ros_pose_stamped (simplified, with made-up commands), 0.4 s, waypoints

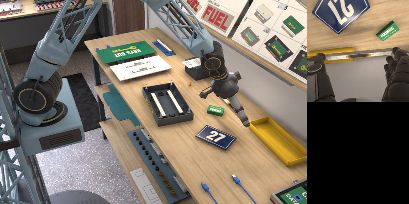R 770 -168 119, 46 -1 -89, 15 99 7, 152, tips 0 -105 168, 30 103 171, 0 96 174, -30 97 173. Camera 98 -1019 869, 29 77 -57, 93 -37 -2
pose: {position: {x: 0.7698, y: -0.1680, z: 0.1189}, orientation: {x: 0.083, y: 0.968, z: 0.017, w: 0.237}}
gripper: {position: 0.1523}
thumb: {thumb_x: 0.0000, thumb_y: -0.1049, thumb_z: 0.1680}
index: {index_x: 0.0303, index_y: 0.1027, index_z: 0.1708}
middle: {middle_x: 0.0000, middle_y: 0.0964, middle_z: 0.1736}
ring: {ring_x: -0.0303, ring_y: 0.0973, ring_z: 0.1734}

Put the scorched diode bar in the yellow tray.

pose: {position: {x: 0.8299, y: -0.2529, z: 0.1159}, orientation: {x: 0.079, y: 0.962, z: 0.021, w: 0.259}}
thumb: {thumb_x: 0.0000, thumb_y: -0.1008, thumb_z: 0.1704}
index: {index_x: 0.0303, index_y: 0.0946, index_z: 0.1748}
middle: {middle_x: 0.0000, middle_y: 0.0965, middle_z: 0.1735}
ring: {ring_x: -0.0303, ring_y: 0.0972, ring_z: 0.1735}
